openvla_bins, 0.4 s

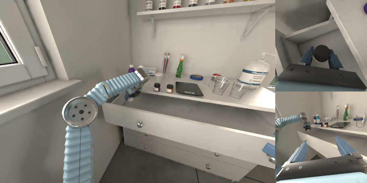R 392 140 261, -46 -35 82, 88 -24 40, 94. L -57 40 672, -35 54 77, 78 -28 55, 50. Camera 1181, 0 -89 -46

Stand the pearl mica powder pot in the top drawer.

128 128 128 128 128 128 255 124 179 148 135 91 114 108
